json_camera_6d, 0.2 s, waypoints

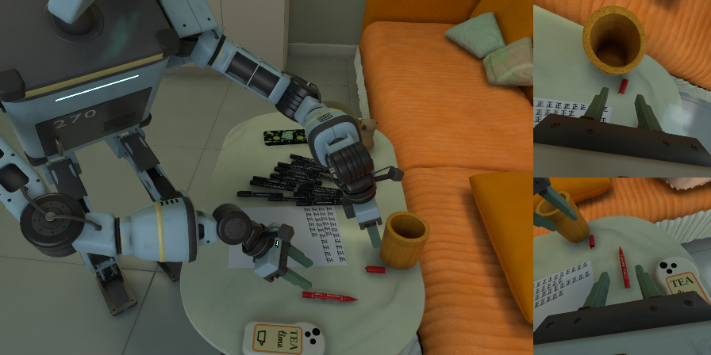R 85 208 847, 74 56 36, -13 65 -75, 46. L 247 130 901, 37 77 52, 0 56 -83, 47. Camera 802, 0 -76 -65
{"right": {"position": [0.085, 0.208, 0.847], "rotation": [0.655, -0.508, -0.559, -0.129, 0.654, -0.745], "gripper": 0.046}, "left": {"position": [0.247, 0.130, 0.901], "rotation": [0.930, -0.301, -0.210, -0.004, 0.565, -0.825], "gripper": 0.047}}

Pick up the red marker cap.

{"right": {"position": [0.098, 0.225, 0.860], "rotation": [0.660, -0.520, -0.542, -0.119, 0.639, -0.760], "gripper": 0.046}, "left": {"position": [0.257, 0.147, 0.902], "rotation": [0.927, -0.256, -0.274, -0.057, 0.627, -0.777], "gripper": 0.047}}
